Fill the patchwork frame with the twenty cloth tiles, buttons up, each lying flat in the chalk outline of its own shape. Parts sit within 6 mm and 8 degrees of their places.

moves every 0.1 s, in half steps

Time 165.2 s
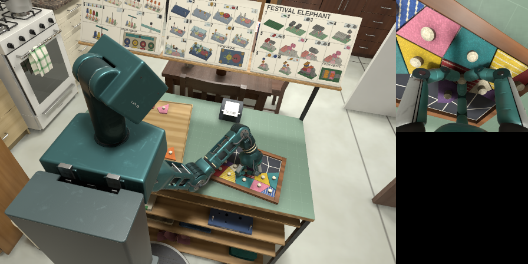C545 R571737418500600499409500542011t500486636i512507635m487507636e508702386

Rt500499500i501500500m499500500
Rt500499500
Rt500498500i502501500m498501500
Rt500498500i502501500m498501500
Rt500496500i503502500m497502500
Ri503502500m497502500
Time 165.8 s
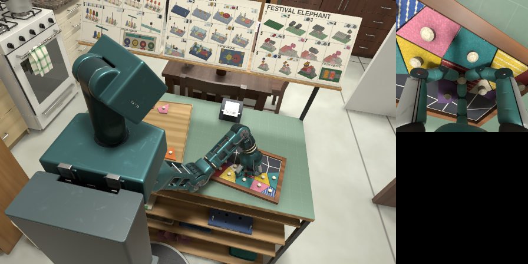C545 R571737418500600500409500542016t500484636i514508636m485509636e508703386

Rt500497500
Ri502501500m498501501
R500498500m498501501
R500486500t500499500
R498472501500502500500t500497500i503502500m496503501
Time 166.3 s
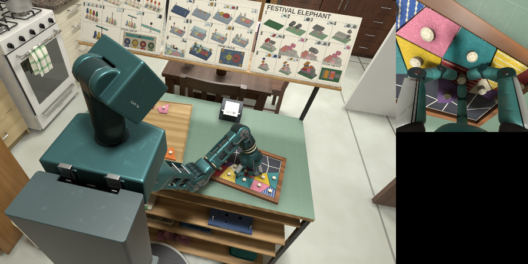C545 R571736418500600499409500542023t500480636i517510635m482510636e508702386

R486462509502510500500i503502501m498501501
R469460519502518499500t500498501m499501500
R452458544506530493500t500499501
R444460571510538486500
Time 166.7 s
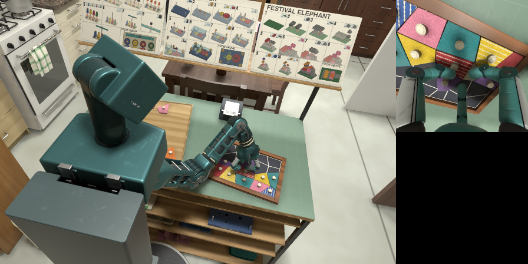C545 R566728422502600502415501553029t500478636i519511636m480512636e507701390

R453466600516538477500
R469474618523534475500
R473484627527530480500
R469490628532528487500
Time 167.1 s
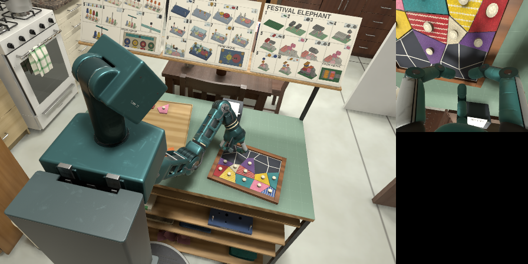C545 R558723445520597514432504573029t500477637i520511636m480512636e501696401

R459494626536528496500
R452494622538530503500
R441496617538532511500
R432496613541536518500
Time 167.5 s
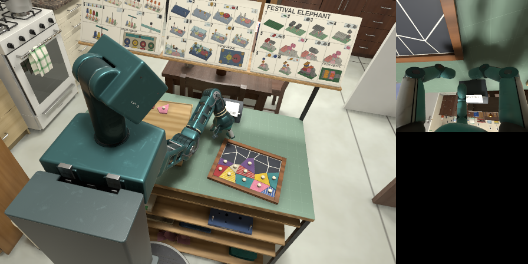C545 R550722468524592530446487583029t500477637i520511636m480512636e497687412

R421496606539542524500
R413498598538548532500
R401498587534554537500
R391498575531560542500
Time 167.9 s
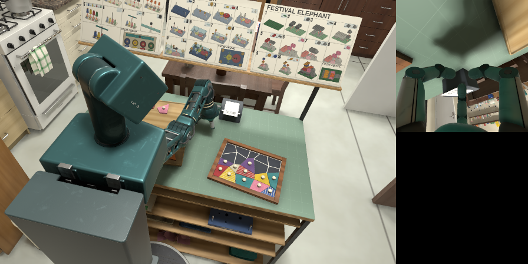C545 R530721492520585548485454587029t500477637i520511636m480512636e492678420

R385498561526564547500
R382500548521564548500
R379500534516564551500
R376500521512564552500
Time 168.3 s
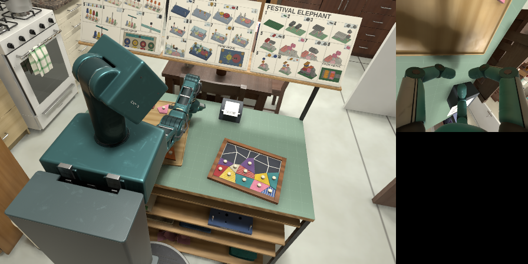C545 R506721503517583553540445574029t500477637i520511636m480512636e486675423

R373500506504562552500
R368500491498558553500
R370502477488552551500
R373504463481546545500
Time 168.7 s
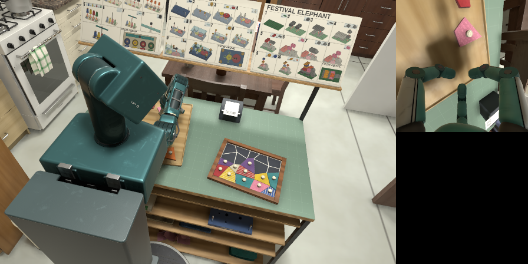C545 R482721502509588547579465551029t500477637i520511636m480512636e478682421

R378506452477540538500
R381510440470536532500
R389516430462532522500
R399524424456526510500
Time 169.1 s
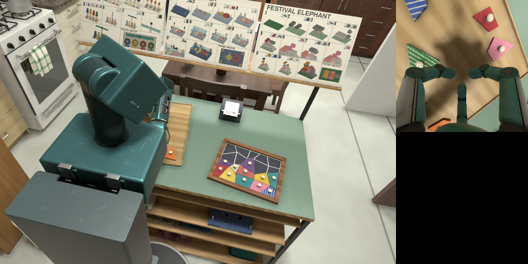C545 R457723491497596529595494529029t500477637i520511636m480512636e469689418

R416532428459522500500
R435532443464518495500
R456530469478514497500
R471524493490512500500
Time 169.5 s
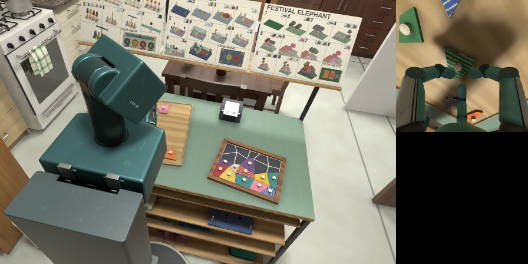C545 R440730477500600501599500514029t500477637i520511636m480512636e461691416

R487516501
hold
R500500500
hold
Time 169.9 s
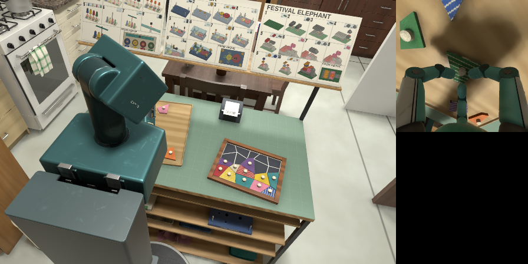C545 R438732477500600500599500511029t500477637i520511636m480512636e460692416

hold
R499516504
R499530506
R499530504
R500520502t500503500i498499500m502499500
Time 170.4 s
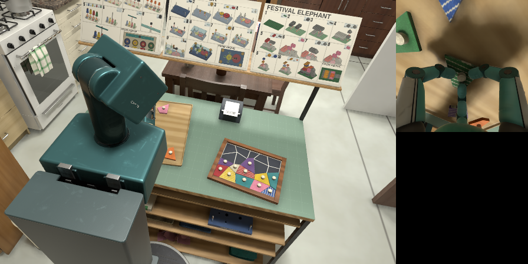C545 R438735478500600500599500511029t500477637i520511636m480512636e460692416

R500510500t500505500i496498500m504498500
Rt500505500
Rt500504500i496498500m504498500
R502500500t500504500i496498500m504498500
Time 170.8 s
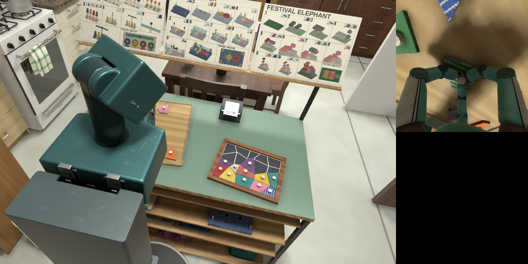C545 R438737478500600500599500511020t500483637i516509636m484509636e460692415

Ri496498500m504498500
Rt500504500i496498500m504498500
R500500500t500499500i496497500m499500500
Rt500500499i499500499m501499499
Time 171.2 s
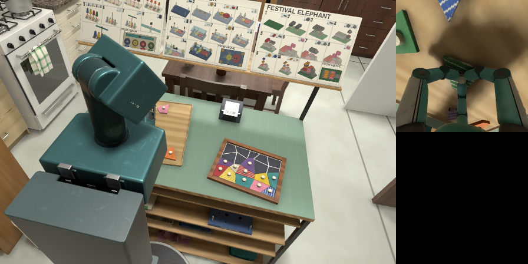C545 R438737478500600500599500511014t500484637i512507637m485508637e460692415

Rt500505496i493496494m508495494
Rt500511493i488493490m514492490
Rt500511493i487493490m514492490
R500496500t500509494i488493491
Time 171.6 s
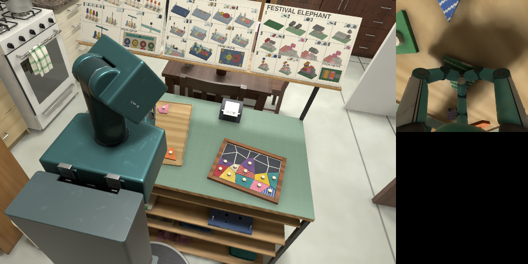C545 R438737478500600500599500511011t500486636i511507635m487508636e460692415

R500480500
R504462499500504500500
R529454492500516500500
R560456482500530500500
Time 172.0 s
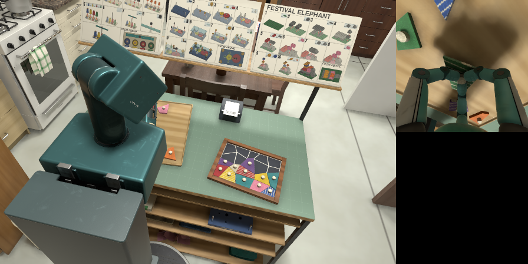C545 R442730477500600500600500504011t500486636i511507635m487508636e461692415

R595462474500548500500t500509494i487493490m514492490
R617470468500560500500t500511493i486492489m515491488
R628484463500566500500t500512492i484491487m517490486
R629494459498566500500t500513491i483490486m518489485
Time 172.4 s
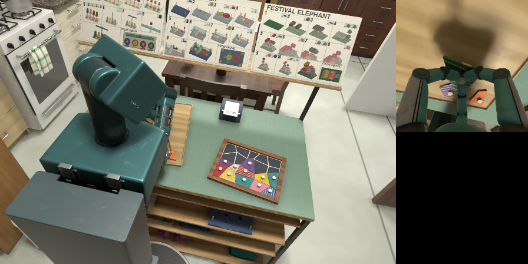C545 R466725470500600501593501463011t500486635i511506635m487507636e472700408

R630500457498566500500
R627500459498566500500
R628502457498566500500
R628500457499566498500
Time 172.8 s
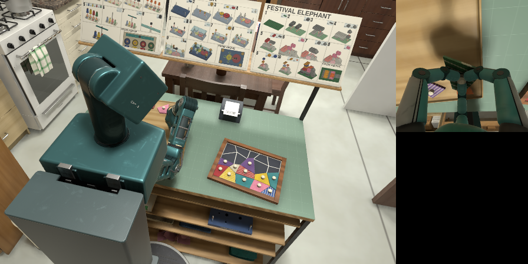C545 R489725463499600500570501428011t500487635i511506636m487507636e483705399

R628500457500566498500t500511492i485491487m516490487
R628500457500566498500t500512491i483490485m518489485
R630502457500566500500m518489485
R630500457498568500500m518489485
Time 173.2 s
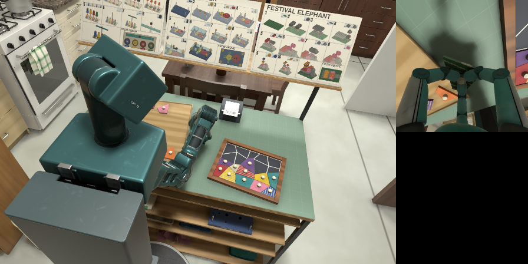C545 R519725452499600500523501403011t500487635i511506635m487507636e492707392

R630500457499568498500m518489485
R627502459499566498500
R618512463500560498500
R607520466500554498500
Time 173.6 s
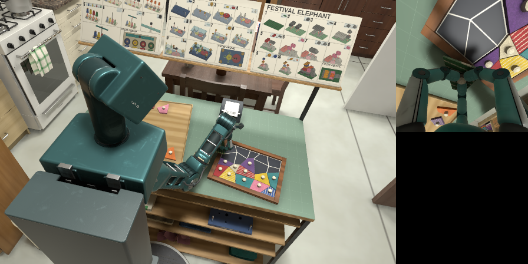C545 R544727444499600500478500402011t500487635i511506635m487507636e501705388

R587522474499546498500
R564522481499534498500
R535522490500518498500
R513520497500506498500
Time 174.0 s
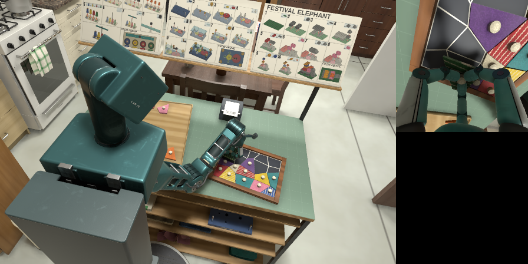C545 R556731440499600500458500409011t500487635i511506635m487507636e505704385

R500512500t500509494i487493489m514491489
R498506501t500508495i488493491m513492491
R500502500500500498500m513492490
Rm513492490
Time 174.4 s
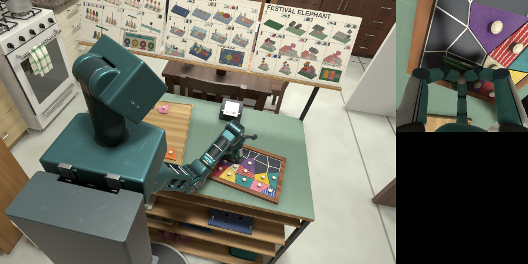C545 R556733440500600500458500409011t500486636i511506636m487508636e505705385

hold
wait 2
R500506502500502500500
R501512502498504500500
R500516502
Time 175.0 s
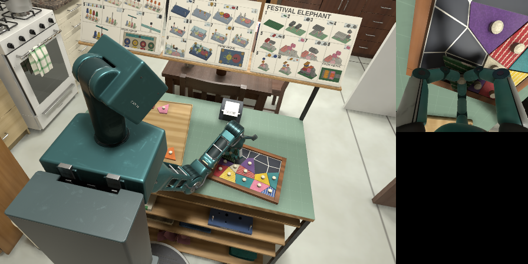C545 R556733441500600500457500410011t500486636i511506636m487508636e504705385

R500516500
R500516498
R500514498t500506496i491495493m510494493
R500508500t500502499i497498498m504498498
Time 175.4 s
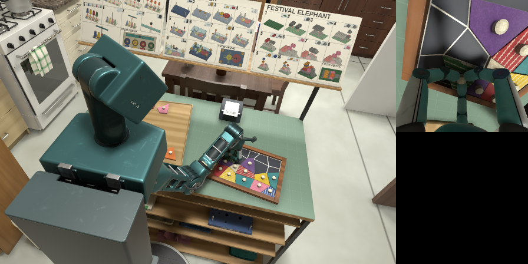C545 R556737441501600500456500410011t500486636i511506636m487508636e503706384

Rt500499500i501500500m499500500
Rt500499500
Rt500498500i501501500m499501500
Rt500498500i502501500m498501500
Rt500496500i503502500m497502500
Rm497502500
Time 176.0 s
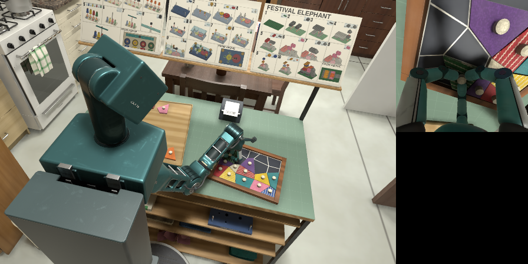C545 R556737441501600500456500410017t500483636i514508636m485509636e503706384

Rm497502500
Rt500498500
R500498500
R500486500
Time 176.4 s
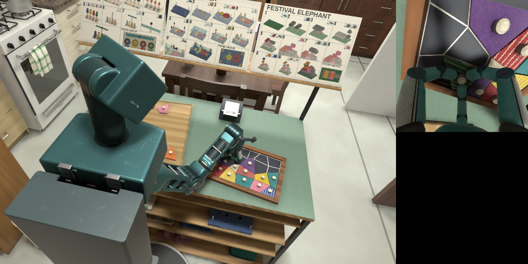C545 R556737441500600499456500410023t500480636i515509636m482510636e503706384

R498472501t500502501i499500501m501500501
R487460511502498500500t500502500i498499499m501499500
R470456524502494500500t500506497i492496495m507496496
R446458545500488500500t500502500i499500500m503498500
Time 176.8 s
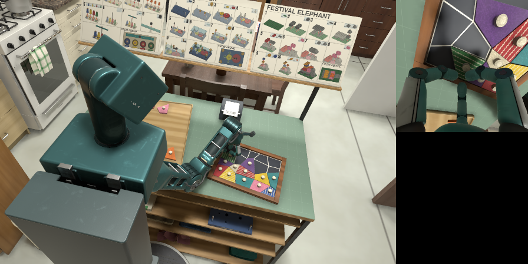C545 R552729444500600500459501409015t500484635i512507634m485509634e504705387

R421466563500482502500t500502499i497498498m503498498
R403478577500480502500t500499502i504502503m499501502
R395488584500478500500m500500502
R391496587500476500500
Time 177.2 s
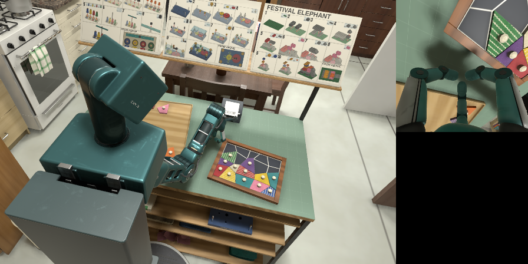C545 R532725460500600500473500404016t500483636i514508636m485508636e497703395

R391500587500476500500m500500501
R391500587500478500500
R393498587502478500500
R393500587502476500500
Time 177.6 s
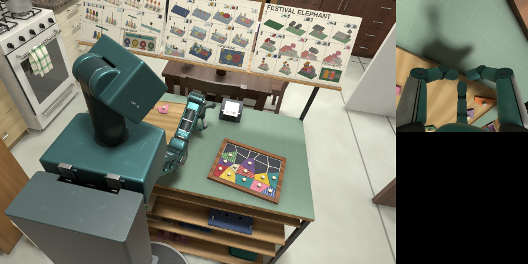C545 R512725475500600500487500401017t500483636i515508636m486508637e488699405

R391500587501476502500
R391500585500478500500
R391500585502478500500
R393502587502476500500
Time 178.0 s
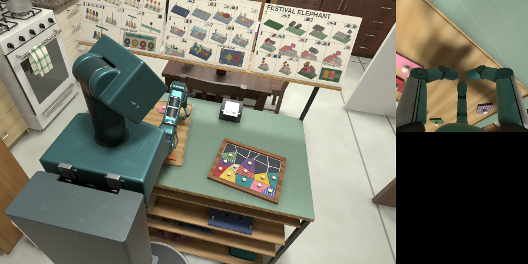C545 R490725493500600499503499400017t500483636i515508636m486508637e478691415

R395508584502478500500
R410514573502480500500
R431518557502484500500
R456514539502490500500
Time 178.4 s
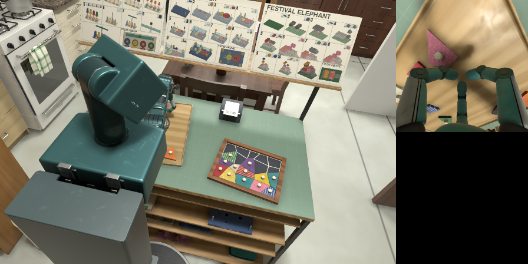C545 R470728509500600499519499402017t500483636i515508636m486508637e469676426

R474510523
R489504510504498501500
R499502504
hold
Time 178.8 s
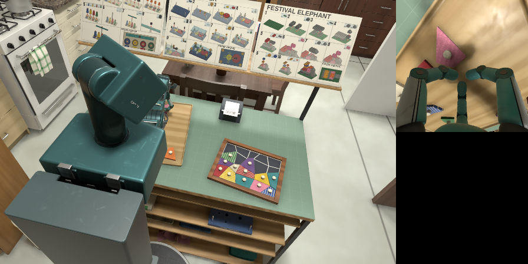C545 R467729511500600500520500402017t500483636i515508636m486508637e468672428

R502500500
hold
R500500500
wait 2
R495500519513496505500t500502500i498499500m502499500
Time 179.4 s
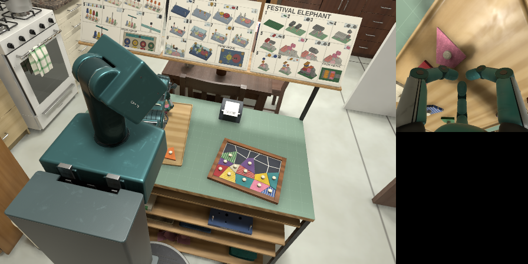C545 R467729511500600501520501402017t500483636i515508636m486508637e468672428

R490500541529492509500t500502499i497499498m503498498
R491496555544492513500t500502500i498499500m501499500
R493490562554496513500t500502499i498499498m502499498
R505492555554502513500t500500501i500500501m500500501
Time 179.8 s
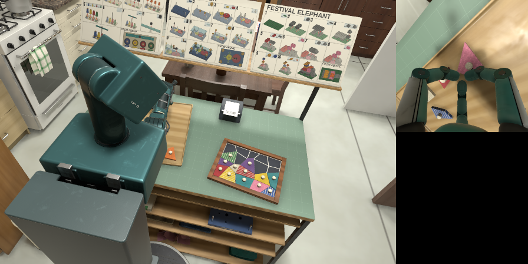C545 R465728524491594532523534409012t500486636i512507635m488507635e470679424

R512500544547506509500
R514512528532506506500
R511520515520506503500
R506526508
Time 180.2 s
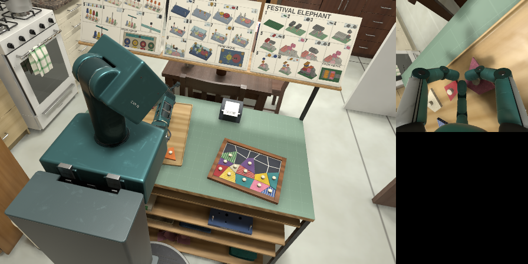C545 R468730530489585551518552417013t500485637i513507636m488507637e471686420

R501528504
R500526502
R499522496
R500514490
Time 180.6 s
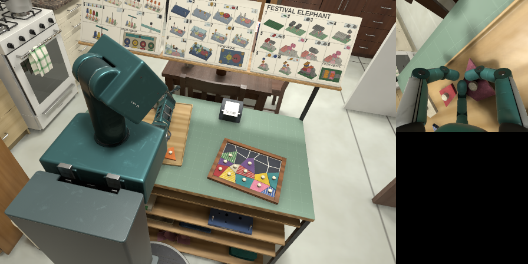C545 R468735529489585551518552417013t500485637i513507636m487507637e471685420

R498504481
R497500470
R493500461498500500500
R489500450
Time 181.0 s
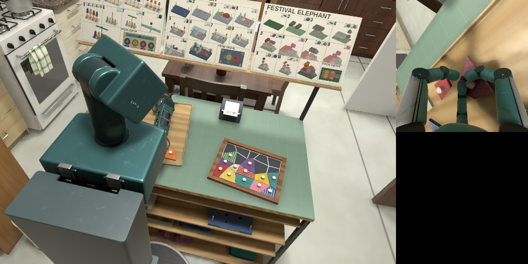C545 R467735524490585551518552417013t500485637i513507636m487507637e470693414

R485500441498500500500
R484502437496500499500
R486500439
R488500446
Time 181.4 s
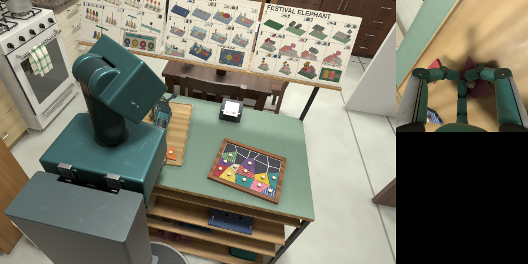C545 R464735510490586550518551416013t500485637i513507636m487507637e468705403

R491502453498500501500
R492502465
R495500478498500500500t500497500i502501500m497501500
R496492491t500492500i507504500m493504500
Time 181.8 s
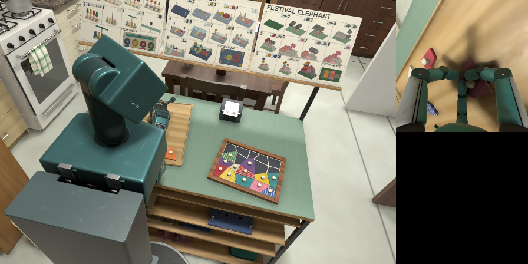C545 R463735504490587549518550415015t500484637i514508636m487508637e467709397

R498482501
R499472504
R500466502498498500500
R502458500493494496500
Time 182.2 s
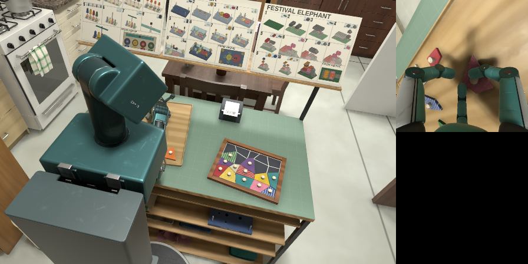C545 R462729504490587548519549415029t500477637i520511636m481511637e467709398

R503450503486488490500
R505458503476476482500
R506474501469462476500
R507492498465450473500
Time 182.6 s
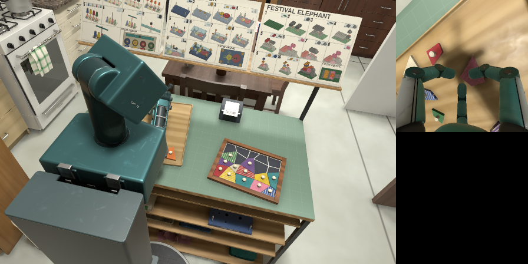C545 R464723504495595530542530414029t500477637i520511636m481511637e469700409

R506504491465442475500
R503508486466438479500
R500508484471436485500
R498518483477440492500
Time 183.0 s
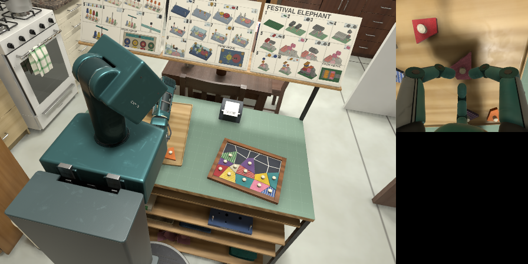C545 R464725500501600507578504437029t500477637i520511636m481511637e471685420

R498530483484450498500
R499534487490466500500
R498530491494478501500
R499520496
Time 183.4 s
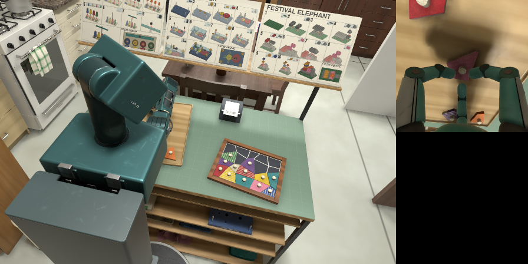C545 R464731498500600500590500457029t500477637i520511636m481511637e472678424

hold
R500502500500500500500
hold
hold
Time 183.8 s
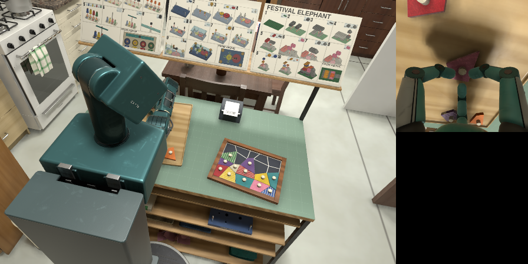C545 R464732498500600500590500457029t500477637i520511636m481511637e473677425

R501504504
R502510507
R502518507
R501522502
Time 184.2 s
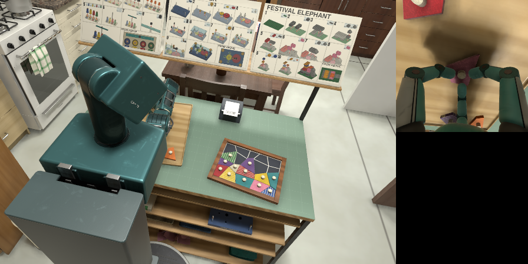C545 R464734499500600500590500457029t500477637i520511636m481511637e473675426

R500522500
R500518500t500504500i498499500m503498500
Rt500506500i496497500m505497500
R500504500
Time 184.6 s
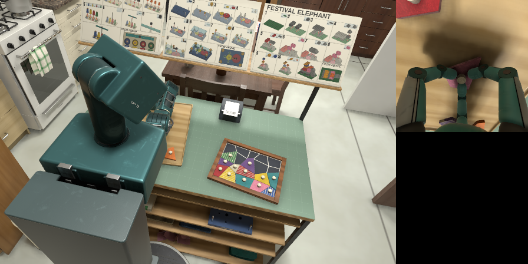C545 R464737499500600500590500457022t500481637i518510637m484510637e473675426

Rt500505500i496497500m505497500
Rt500504500i496497500m505497500
Rt500504500i496497500m501500500
Rt500499500i496497500
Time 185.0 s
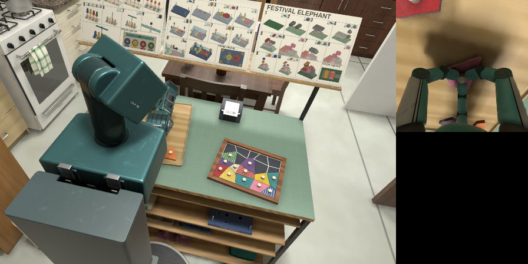C545 R464737499500600500590500457014t500485637i513507637m486508637e473675426

Rt500498499i495497500
Rt500505496i494496495m509495494
R500500500t500511493i489494491m514492490
R500496500t500512493i488493489m516491489
R500478500
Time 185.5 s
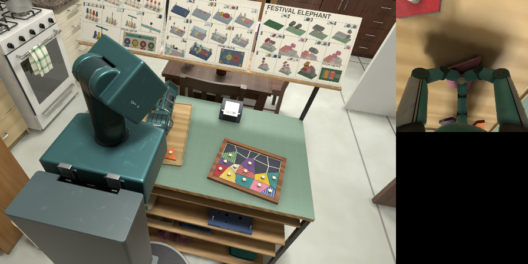C545 R464737499500600500590500457011t500486636i511506636m487507636e473675426

R504460499500496500500m514492490
R526452488500476500500
R553454476500454500500
R584462460502430499500i488493490m515492489
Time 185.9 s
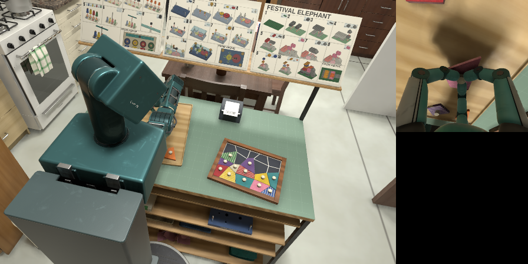C545 R469729496500600500596500472011t500486636i511506636m487507636e476673426

R603468457507416496500t500512492i486492488m517491487
R615478476520416486500t500513491i484491486m518490485
R621484502532422479500t500514490i484491485m519489484
R621488519534426469500
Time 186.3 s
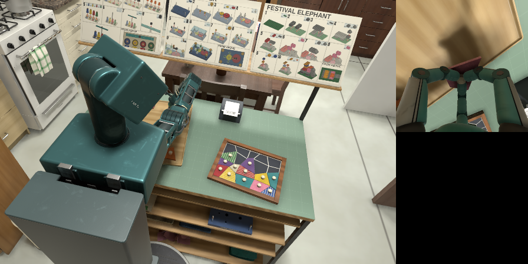C545 R495723493507598519593487533011t500486636i511506636m487507636e487669425

R616490522532428462500t500512492i485492488m518490486
R607492516524426459500t500513491i484491487m519490485
R602494504515422456500i484491486m519490484
R593496490504420458500m519490484
